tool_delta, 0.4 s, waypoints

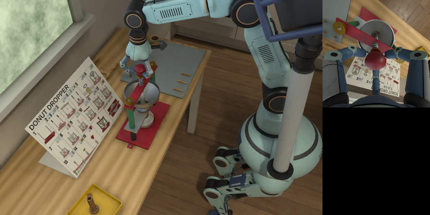R -81 809 856, 0 100 -1, -38 -1 -92, 45, tips 0 -33 133, 25 15 132, -26 14 132. Base. Camera 1120, 0 77 64, 100 0 0

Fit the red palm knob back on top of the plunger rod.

R500500500500500500510t500498502i506503505m495504504
